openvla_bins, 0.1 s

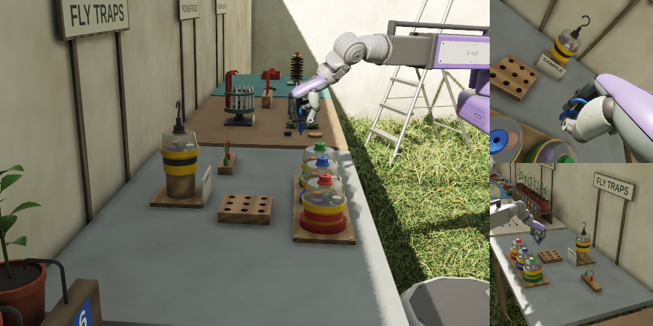R 154 -106 1366, -1 95 30, -98 -8 21, 4, tips 15 38 121, 24 61 122, 6 55 122, -8 28 65, -16 30 57. Base. Camera 521, 0 -95 -30

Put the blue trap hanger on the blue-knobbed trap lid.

139 134 113 128 129 128 0 128 128 128 128 128 128 128 128 128 128 128 128 128 128 128 128 128 128
